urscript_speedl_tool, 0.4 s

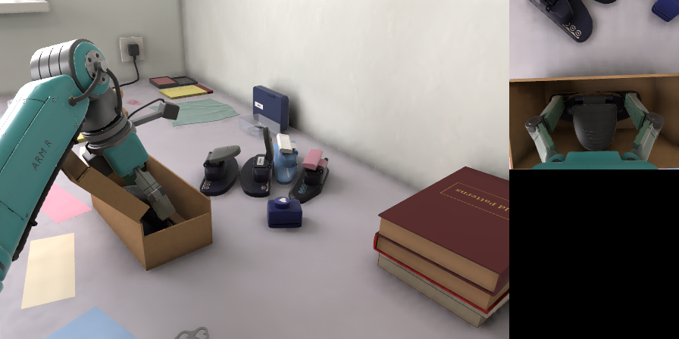R -162 334 585, 29 93 23, 61 0 -79, 96. Camera 1115, 0 43 90, 100 0 0

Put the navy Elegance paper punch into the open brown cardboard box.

speedl(in_tool([0.027, 0.000, -0.070, 0.00, 0.00, 0.00]), a=5)
rq_move(0)
